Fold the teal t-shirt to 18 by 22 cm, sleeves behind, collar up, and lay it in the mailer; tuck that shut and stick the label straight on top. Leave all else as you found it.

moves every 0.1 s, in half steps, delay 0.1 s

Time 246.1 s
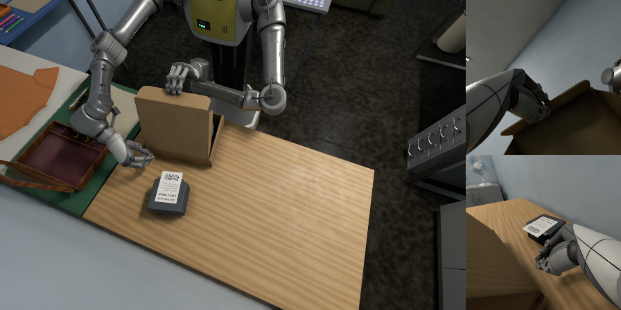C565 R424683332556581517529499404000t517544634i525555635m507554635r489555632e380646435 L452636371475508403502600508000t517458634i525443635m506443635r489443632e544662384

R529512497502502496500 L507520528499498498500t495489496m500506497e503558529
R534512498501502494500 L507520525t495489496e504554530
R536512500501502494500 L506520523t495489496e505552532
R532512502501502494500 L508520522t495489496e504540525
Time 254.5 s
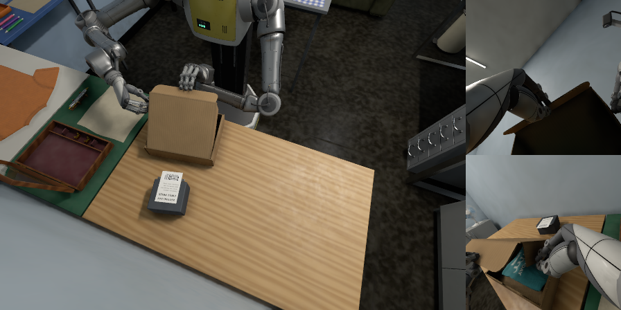C565 R422668382582557496495500400000t517544634i525554635m507554635r489555632e343657488 L457655391477497403499600497000t517459634i525443635m506443635r489443632e547693403

R503514507 L504524512t495488496e508524527
R503514507 L503522510498498501500t495487495
R505514506 L503522510496500501500t495487495
R504512505t500504500 L503522507496500501500t495487495
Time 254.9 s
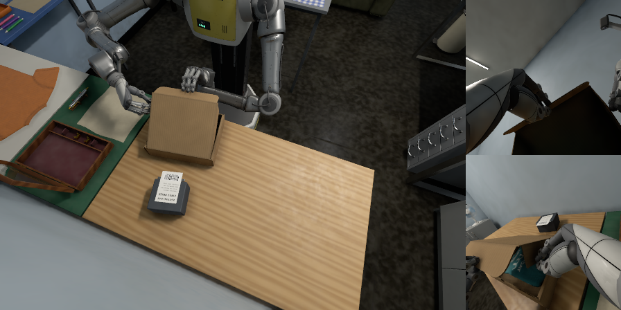C565 R422671383582557496495500400000t517544634i525554635m507554635r489555632e343658489 L458659393478495403499600495000t517459634i525443635m506443635r489443632e548696407

R504510505 L505518506t495488496r500502499
R504510505t500504499 L504514505498500501500t495487496
R504508505t500504499 L504512505t495487495
L503508503t495487495m500507496r500501500
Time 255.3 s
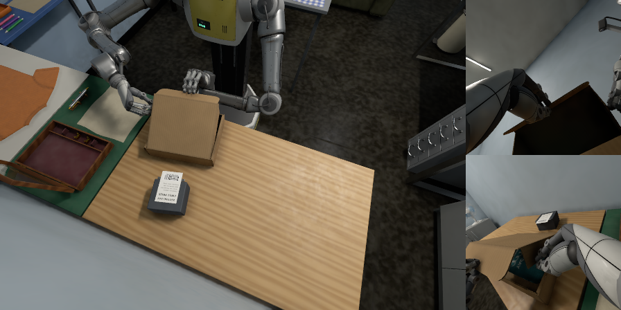C565 R423674384582557496495500400000t517544634i525555635m507554635r489555632e344660490 L458663395478492403498600492000t517459634i525443635m506443635r489443632e549697409

R504502502 L501504502t495487495
L501502502t495487495
Lt495487495
Lt495487496
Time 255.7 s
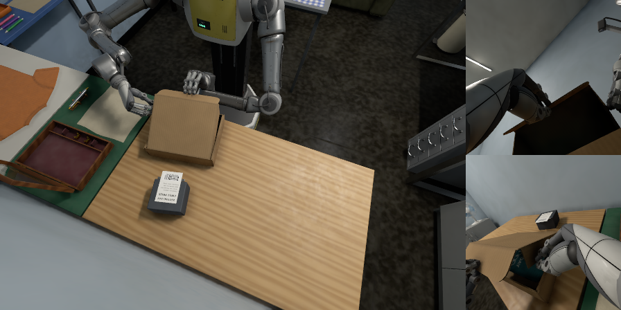C565 R423675384582557496495500400000t517544634i525555635m507554635r489555632e344660491 L458665395478491403498600492000t517459634i525443635m506443635r489443632e549698409

Lt495487496
R500496500 Lt495486495
R495494497 Lt495486495
R488490494500500503500 Lt495486495
R477484490500498503500 Lt495487495
R468480482500498503500 Lt495487495
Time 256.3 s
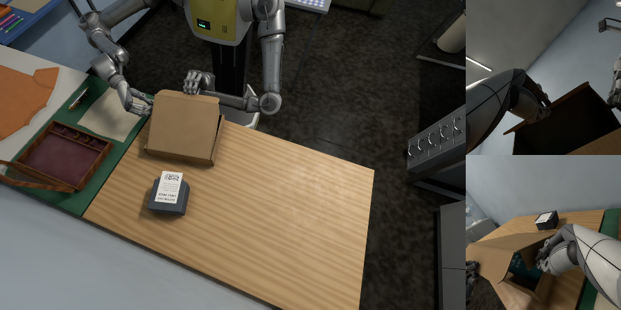C565 R421674383582558496495500400000t517544634i525555635m507554635r489555632e343659490 L458665395478491403498600492000t517459634i525443635m506443635r489443632e549698409

R469484468500496503500 Lt495487495
R472488456499496506500 Lt495487495
R477492439499494506500 Lt495487495
R480496427499494508500t500503499 Lt495487495
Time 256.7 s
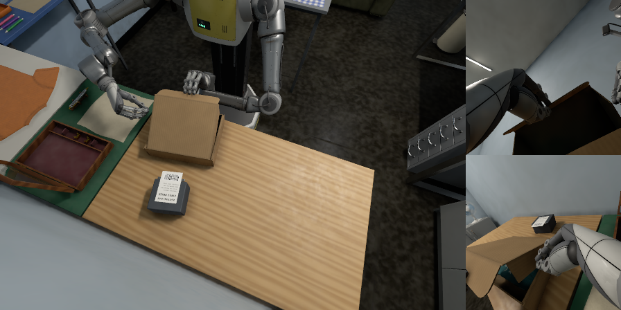C565 R414671377580559498498499400000t517544634i525555635m507554635r489555632e343655486 L458665395478492403498600492000t517459634i525443635m506443635r489443632e549698409

R485498420499494508500 Lt495487495m500506497
R488498418499494508500 Lt495487495
R493498421499494508500 Lt495486495
R498498427499494508500 Lt495486495
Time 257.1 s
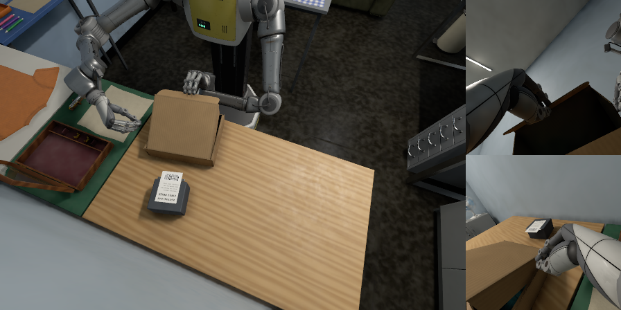C565 R410671360577563502504499400000t517544634i525555635m507554635r489555632e350653470 L458665395478492403498600492000t517459634i525443635m506443635r489443632e549698409

R506504434499494508500 Lt495487496
R517510438499494508500 Lt495487496
R531522439498494510500 Lt495487495
R545534441498494510500e563494431 Lt495486495
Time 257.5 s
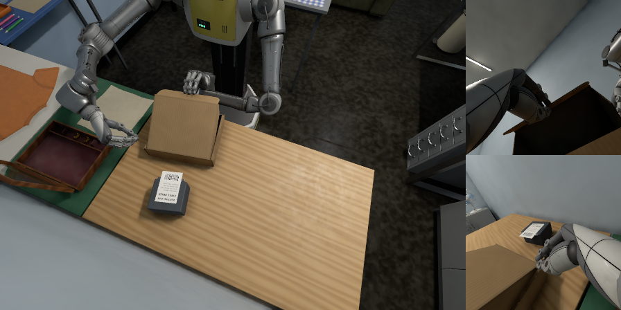C565 R411672345574567507510500400000t517544634i525555635m507554635r489555632e360651454 L458665395478492403498600492000t517459634i525443635m506443635r489443632e549698409

R554540446498494510500e565496437 Lt495486495
R560540457499494508500 Lt495487495
R564538471499494508500 Lt495487495
R566538483499496508500 Lt495487495
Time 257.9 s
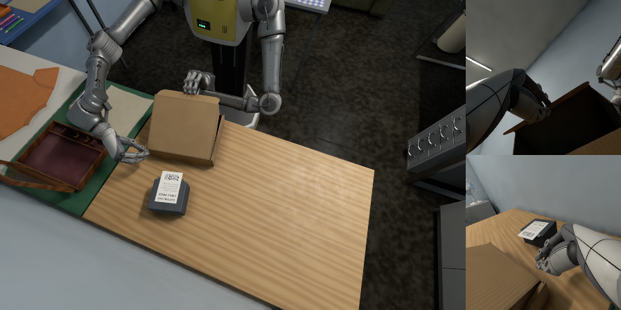C565 R423681332569572511516500401000t517544634i525555635m507554635r489555632e376651439 L458665395478492403498600492000t517459634i525443635m506443635r489443632e549698409

R565532491498496507500 Lt495487495
R562526497498496504500 Lt495487495
R552516501 Lt495487495r500502499
R544508503 Lt495487495
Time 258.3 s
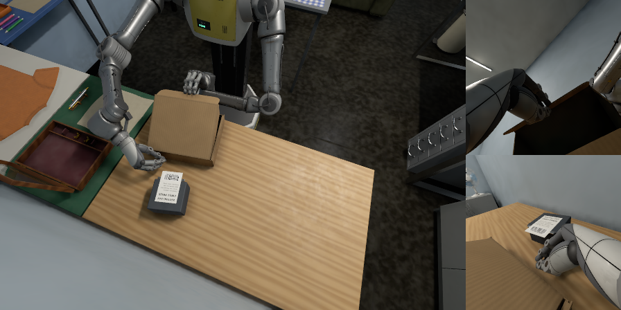C565 R434688330566574513519500402000t517544634i525555635m507554635r489555632e382653436 L458665395478492403498600492000t517459634i525443635m506443635r489443632e549698409

R532504505 Lt495487496
R524502504 Lt495487496r500501500
R511500504 Lt495486495
Lt495486495
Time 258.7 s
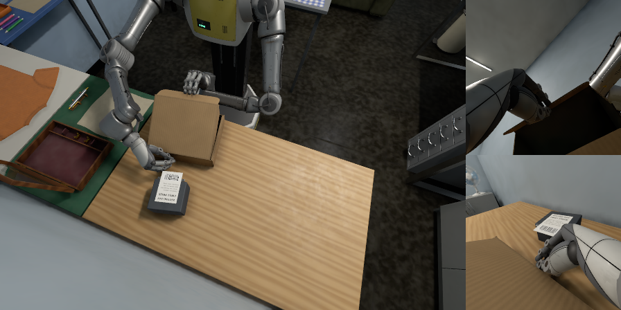C565 R442690331565575513519500402000t517544634i525555635m507554635r489555632e384655435 L458665395478492403498600492000t517459634i525443635m506443635r489443632e549698409

Lt495487495r500502499
Lt495487495
Lt495487495
Lt495487495
Lt495487495
R500498503 Lt495486496
Lt495486496r500501500
Lt495486495
Rt500503499 Lt495487495
Rt500503499 Lt495487495r500502499
Rt500503499 L501500502500498500500t495487495
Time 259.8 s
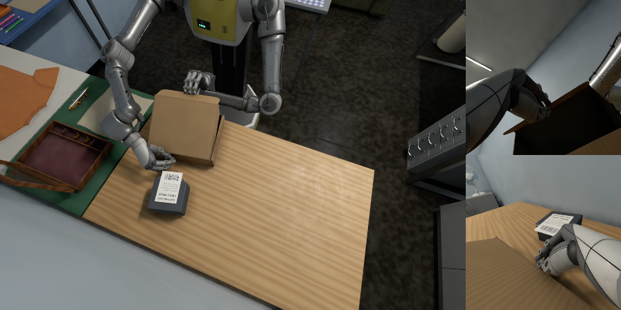C565 R442690331566574513519500402000t518544634i525555635m507554635r489555632e384655436 L458665395478492403498600492000t517459634i525443635m506443635r488443632e549698409

R501496504t500503499 L500504500498496501500t495487495m500506498
Rt500503499 L500506500t495486495
Rt500503499i499497499 L500506500t495487495
L500508500t495486495m499506497
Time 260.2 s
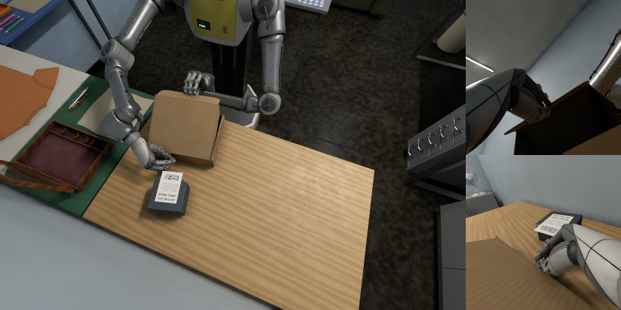C565 R442690331566574513519500402000t518545634i525555635m507554635r489555632e383655436 L458665395480490403498600491000t517459634i525443635m507443635r488443632e549699410

R501498504 L500508497t495486495
L500510497502500499500t495486495
Rt500502499 L499510496t495486495
Rt500502499 L499512496504500499500t497493498i500502499m500503499r500501500
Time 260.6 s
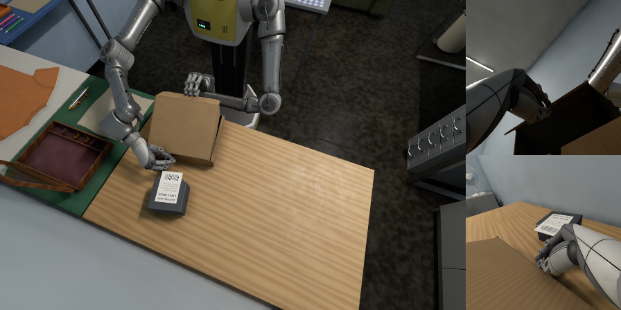C565 R442690331566574513519500402000t518546634i525556636m507554635r489555632e383655436 L458668395480491403498600491001t517460634i525443635m506442635r488444632e549699411

Rt500502499 L499512496509500498500t500499500i500501500m500501500r500499500
R502498506t500502499 L499514496512500498500t500499499i500499500m500499500
Rt500502499 L498514494513500497500t500499499r500498500
L497512497515500496500t501496499m500501500r500499500e498504504
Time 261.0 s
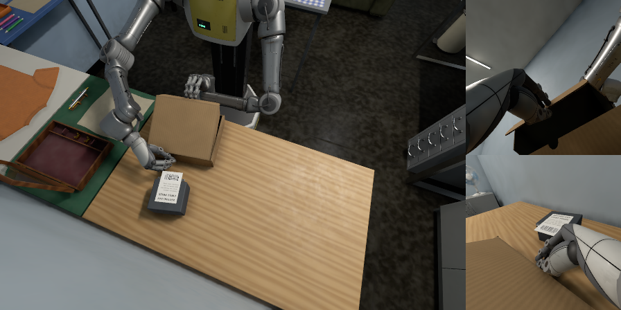C565 R442690331566574513519500402000t518546634i525556636m507554635r489555632e383655436 L458671394480496402499600496007t516464635i525442635m507440635r488443632e549700412

Ri499497499 L497510497517500496500t501496499
R503498507t500501499 L497508497519500498500t500499499i500497500m500499500r500496500
L499508498520500497500t500503499i500490500m500493499r500491500
L499508498519500495500t500499499i500495500m500497499r500495500
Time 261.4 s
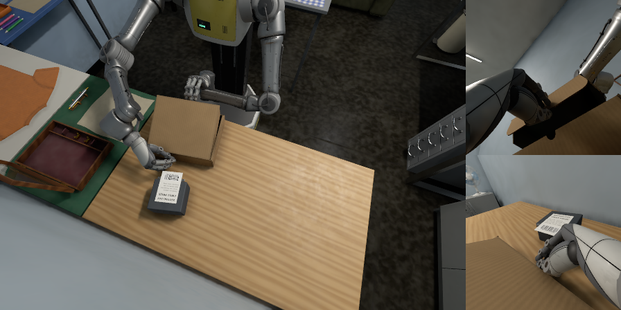C565 R442689332566574513519500402000t518545633i525556636m507554635r489555632e383655436 L458674394480511403502599511012t516465634i525438635m507436635r488438632e549703415

L500508497519500495500t500503499i500494500m500495499r500493500
R504498505e500494497 L500508497520500497500t500503500i500496500
L500506497520500497500t499506500i500492500m500495500r500493499
L499506498517500496500m500497501r500496499
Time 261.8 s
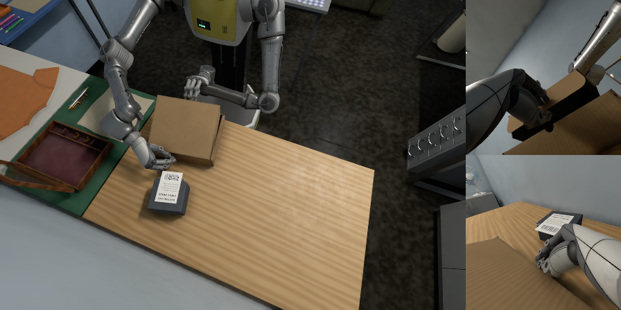C565 R442689332566574513520500402000t518545633i525556636m507554635r489555632e383655436 L458676393481523405504597523020t516468634i525432635m507431634r488431632e549704417

R502500506 L499508498517500496500t499506501i500491501m500495501r500495500
L500506497516500497500t499504500
L499506496513500497500t499505500i500492500m500495500r500495500e494502499
L499506496512500498500t500503500i500495500m500497500
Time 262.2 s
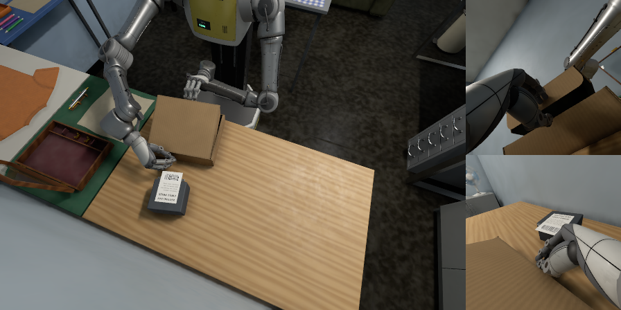C565 R442689332566574513520500402000t518546633i525556636m507554635r489555632e382654436 L458678393481535408507594534033t515474634i525424635m507426636r488426632e548706420

R502500506i500497499 L500504497510500497500t500503500i500494500m500497500r500496500
L500504497509500498500m500498500
L499504496i500497501
L499504496504500499500i500499501
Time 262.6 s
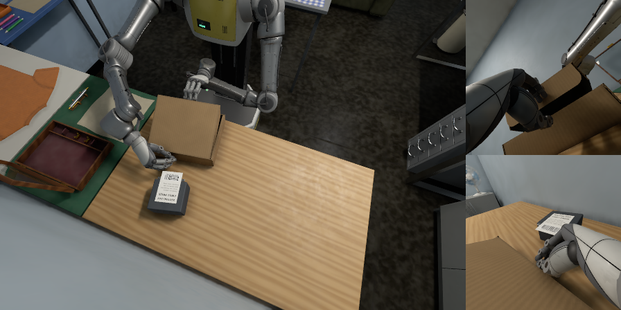C565 R442689332566574513520500402000t518546633i526556636m507554635r489555632e382655436 L458679393481540410508592540041t514477634i524418635m507422635r488421631e548707420

L499504496
Li501501501
hold
Li501501500
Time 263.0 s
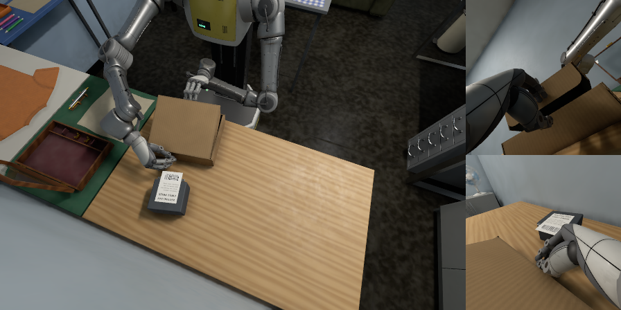C565 R442689332566574513520500402000t518546633i526556636m507554635r489555632e382655436 L458680393481541411508591541040t514477634i525420636m507422635r488421631e548707420

Ri499498500
Rt500500499
Ri499497499 L499500498
Rt500499500
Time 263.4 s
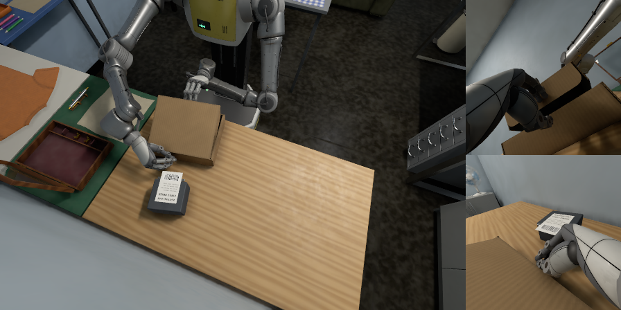C565 R442689332566574513520500402000t518546633i526556636m507554635r489555632e382655436 L458680393481541411508591541039t514477634i525421635m507422635r488421631e548707420

L500502500502500499500i500499501
L500504500504500499500
L500506503506500498500
L500508503506500498500
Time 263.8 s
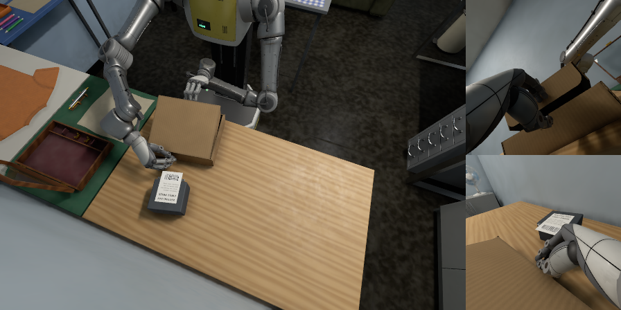C565 R442689332566574513520500402000t518546633i526556636m507554635r489555632e382655436 L458680393481543412508590542039t514477634i525422636m507422635r488421631e548707421

L500508503504500499500
L500508503504500499500
Rt500501500 L501508504507500499500i500499500
L503508503507500499500
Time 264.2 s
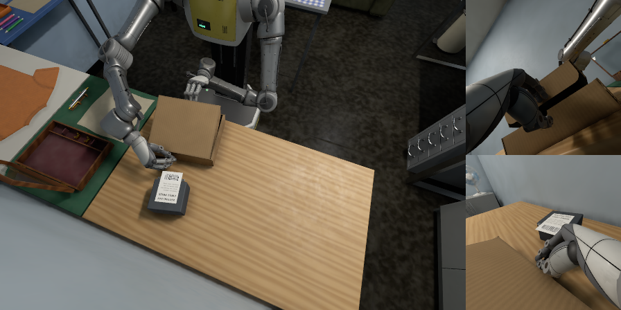C565 R442689332566574513520500402000t518546633i526556636m507554635r489555632e382655436 L458683394482546413509589545039t514477634i525422636m507422635r488421631e548708422

L503508503506500498500
L501510504506500498500
L501510504506500498500
L501508504506500498500i500499500e501510517
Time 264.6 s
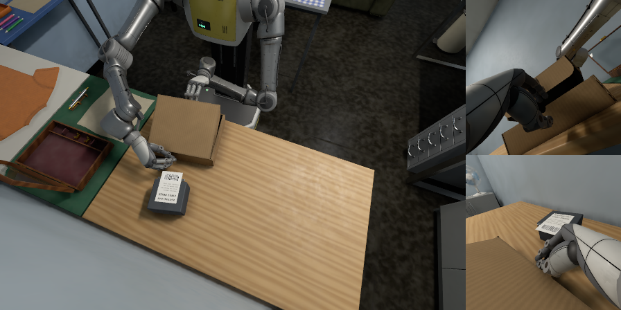C565 R442690332566574513520500402000t518545633i526556636m507554635r489555632e382655437 L458685395483551415510586549040t514477634i525421636m507422635r488421631e548710425

R501498504t500501500 L501506504506500501500i500500499e500514526
L501506504506500501500i500501500e502514524
L501504504e501508514
L501504504502500499500
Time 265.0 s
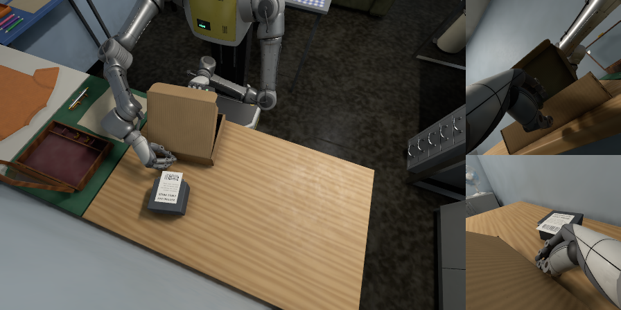C565 R442690333566574513519500402000t518545634i526556636m507554635r489555632e381655437 L458687395483554417511584553039t514477634i525421635m507422635r488421631e548712429

L501502502
hold
hold
Ri499497499
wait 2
L500498503
Rt500503500
hold
